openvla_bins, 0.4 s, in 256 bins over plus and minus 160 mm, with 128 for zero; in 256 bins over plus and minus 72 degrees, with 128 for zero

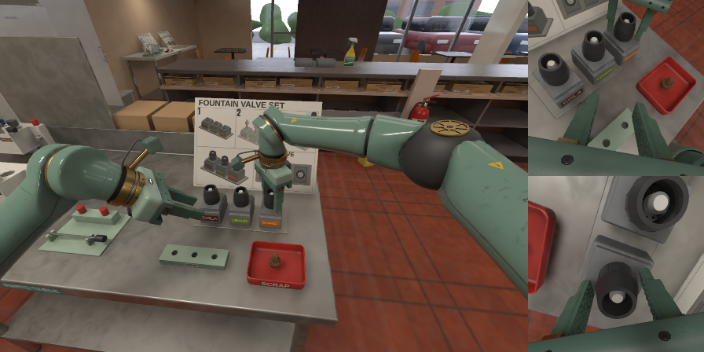R 22 63 592, 1 80 60, -46 -53 71, 54. L -151 66 464, 61 35 71, 52 49 -70, 40. Base. Head -7 36. Camera 485, 0 -80 -59

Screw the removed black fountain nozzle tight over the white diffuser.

128 128 127 128 128 128 6 128 128 128 128 128 128 93 128 128 128 128 128
